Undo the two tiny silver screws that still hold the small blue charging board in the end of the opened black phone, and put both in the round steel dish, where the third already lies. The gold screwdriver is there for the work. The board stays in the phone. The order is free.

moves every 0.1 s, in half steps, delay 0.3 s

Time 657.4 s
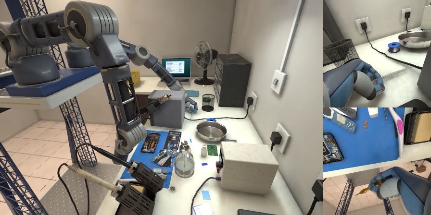C527 R445618378455536582479585452000t520536602i520549606m504541603r491532550e453499362 L540632476493581442401501513000t515469591i516457592m505464558r492466551e459539508

L495500491
L497498494
hold
hold
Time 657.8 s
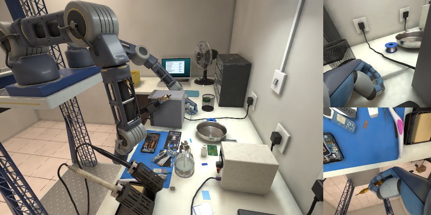C527 R445618378455536582479585452000t520536602i520549606m504541603r491532550e453499362 L539633472493581442401501513000t515469591i516457592m505464558r492466551e459539509

hold
hold
L498500500
hold
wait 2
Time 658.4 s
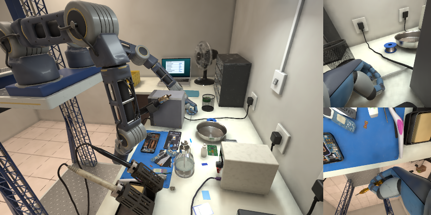C527 R445618378455536582479585452000t520536602i520549606m504541603r491532550e453499362 L539633472493581442401501513000t515469591i516457592m505464558r492466551e460539508

L498500498
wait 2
Lt500498499
Li501502499
Lr500500501
L498500500t500499499m500500501
Li500502499
Lm500500502r500500501
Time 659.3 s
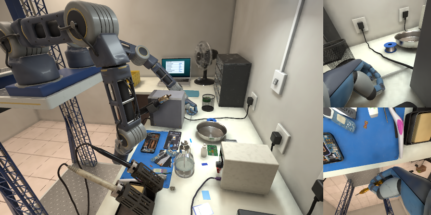C527 R445618378455536582479585452000t520536602i520549606m504541603r491532550e453499362 L539633472493581442401501513000t515469590i516457592m505464558r492466551e459539508

hold
Lr500500501
Lr500500501
hold
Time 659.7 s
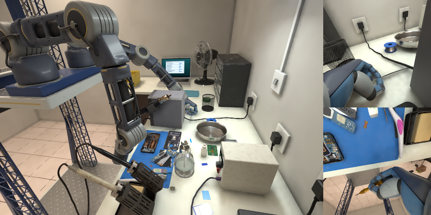C527 R445618378455536582479585452000t520536602i520549606m504541603r491532550e453499362 L539633472493581442401501513000t515469590i516457592m505464558r492466552e460539508

Lr500500501
hold
hold
Lm500500502
L496498501
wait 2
L498498498
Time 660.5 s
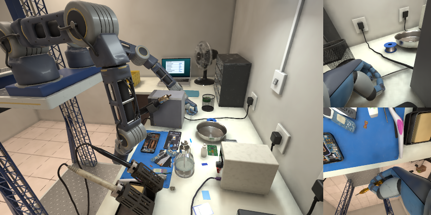C527 R445618378455536582479585452000t520536602i520549606m504541603r491532550e453499362 L539633472493581442401501513000t515469590i516457592m505464559r492466553e460539508

hold
hold
Lt500499500
Li500501500m500500501
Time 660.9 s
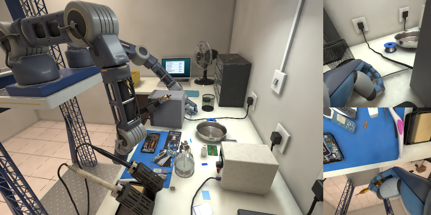C527 R445618378455536582479585452000t520536602i520549606m504541603r491532550e453499362 L539633472493581442401501513000t515469590i516457592m505464559r492466553e459539508

Lt500501500i500499500m500499500
Lt500503500i500497500m500499500
Lt500506501i499495500m499500500
Lt500509501i499488499m500500502r500500501
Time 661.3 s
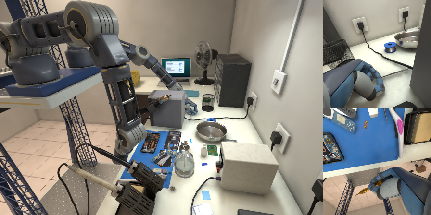C527 R445618378455536582479585452000t520536602i520549606m504541603r491532550e453499362 L539633472493581442401501513000t515470591i516457592m505464559r492466553e459539508

Lt500509501i499491499
Lt499507500m501500503r500500502
Lt499504499i499499500m500500503
Lm500500504
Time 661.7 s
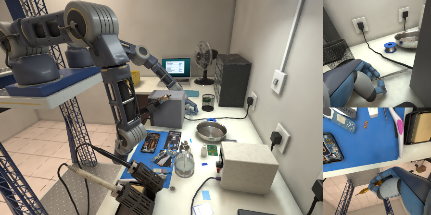C527 R445618378455536582479585452000t520536602i520549606m504541603r491532550e453499362 L539633472493581442401501513010t515478591i515447592m505464560r492466554e459539508

Lt500497499m500499504
Lt501494499
Lt501494499
hold
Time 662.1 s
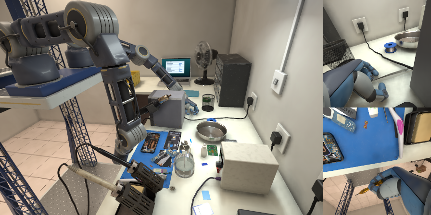C527 R445618378455536582479585452000t520536602i520549606m504541603r491532550e453499362 L539633472493581442401501513014t514481590i515446592m505464561r492466555e460539508

Lt500498500m499500500
Lm500500498
Lt500500501
hold
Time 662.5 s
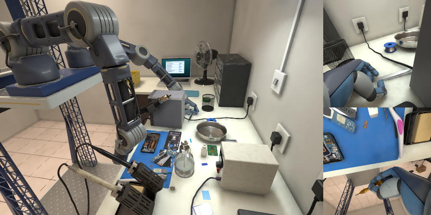C527 R445618378455536582479585452000t520536602i520549606m504541603r491532550e453499362 L538633472493581442401501513008t515475590i515446592m505463564r492466555e459539508

hold
L498500500t500496500i501505500
hold
Li501505500
Li501505500
Li500505500
Lt500498500i500505500
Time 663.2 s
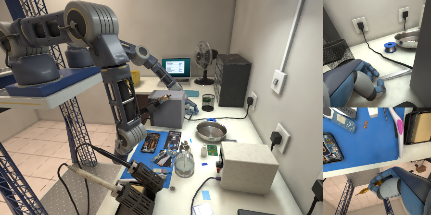C527 R445618378455536582479585452000t520536602i520549606m504541603r491532550e453499362 L539633472493581442401501513002t515472590i515450592m506463562r492466555e459539508

Lt500501500i500501499
Lt500498498i501503497m500500498r500500498
Lt500497498m500500497
Lt500495498i500504498r500500497
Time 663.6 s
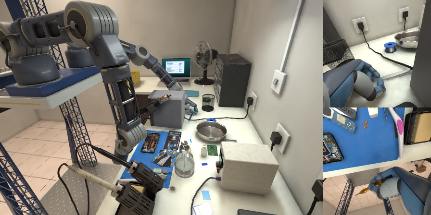C527 R445618378455536582479585452000t520536602i520549606m504541603r491532550e453499362 L539633472493581442401501513001t515472591i515453593m506463562r492466555e459539508

Li500503499m500500497
Lm500500497r500500498
Lr500500498
Lm500500497r500500498
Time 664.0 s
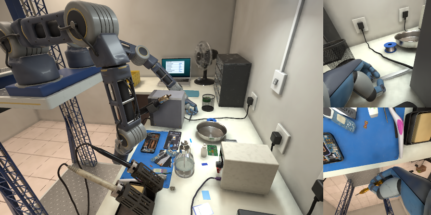C527 R445618378455536582479585452000t520536602i520549606m504541603r491532550e453499362 L539633472493581442401501513000t515472590i516454591m506463560r492466553e459539508

hold
Lm500500498r500500498
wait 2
L498496500
L498494502m500500499r500499499
L499494504i500503499
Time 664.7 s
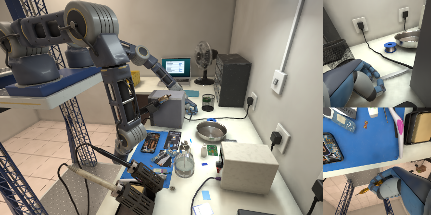C527 R445618378455536582479585452000t520536602i520549606m504541603r491532550e453499362 L539633472493581442401501513000t515471590i516454591m506463555r492466549e459539508

L502494512t500498499i500502500m500500501r500499500
L505494518r500500501
L505496521m500500502
L505496521r500500502
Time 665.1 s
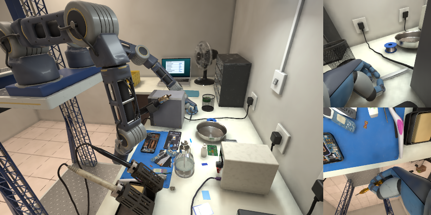C527 R445618378455536582479585452000t520536602i520549606m504541603r491532550e453499362 L539632473493581442401501513000t515471590i515454592m506463554r492465549e459539509

L502490516
L501484510t501497499i501503498m500500501
L501482508
L498486502
